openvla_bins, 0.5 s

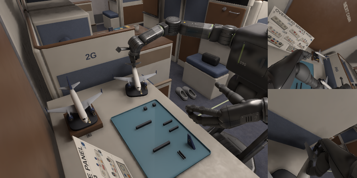R -7 -163 1183, 9 78 62, -19 -59 78, 21, tips 16 22 106, 17 71 108, 6 45 64, -10 42 57, -22 42 52. L 204 23 502, -47 -38 80, 79 -59 18, 96, tips 15 12 123, 21 -106 124, 4 -106 125, -13 -107 122, -28 -104 102. Base. Camera 694, -3 -80 -60

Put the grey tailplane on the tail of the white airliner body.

128 128 128 128 128 128 84 127 123 128 127 132 128 128 127 135 128 128 130 129 126 132 128 128 128 128 128 128 255 128 128 128 128 128 128 128 128 128 128 128 128 128 128 128 128 128 128
